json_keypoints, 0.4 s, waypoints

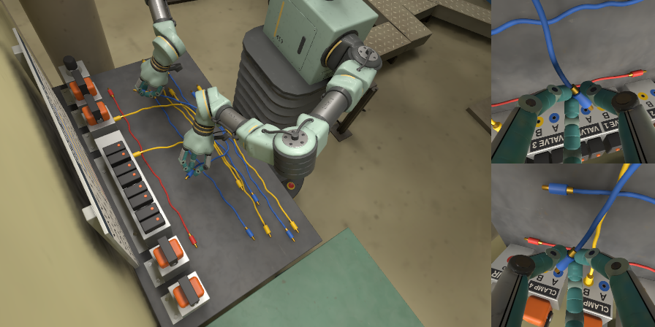R 526 -193 101, 33 -25 -91, 43 90 -9, 8, tips 0 -17 150, 8 6 148, -6 7 147. L 526 147 100, 34 20 -92, -43 90 4, 9, tips 0 18 150, 8 -6 148, -7 -6 147. Base. Camera 725 536 962, -36 -33 -87, -83 53 15
{"right": {"points": [486.2, -164.0, 210.3, 520.3, -206.2, 102.3, 532.4, -180.7, 99.9], "thumb": [0.0, -17.3, 149.7], "index": [8.1, 5.7, 147.9], "middle": [-6.3, 6.8, 147.4]}, "left": {"points": [484.3, 122.4, 210.5, 519.3, 159.7, 101.0, 531.7, 133.8, 99.9], "thumb": [0.0, 18.2, 149.9], "index": [7.9, -5.7, 148.3], "middle": [-7.0, -6.1, 147.2]}, "base": [0.0, 0.0, 0.000]}

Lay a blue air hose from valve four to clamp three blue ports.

{"right": {"points": [546.7, -118.0, 187.0, 579.6, -138.9, 73.0, 580.4, -119.0, 71.4], "thumb": [0.0, -5.7, 145.1], "index": [5.1, -1.7, 144.7], "middle": [-4.1, -0.5, 145.0]}, "left": {"points": [547.0, 33.3, 186.7, 579.9, 45.6, 71.6, 580.9, 25.6, 71.4], "thumb": [0.0, 7.8, 145.9], "index": [7.2, -1.7, 147.3], "middle": [-4.0, 1.7, 144.2]}, "base": [-0.1, 0.0, 0.000]}
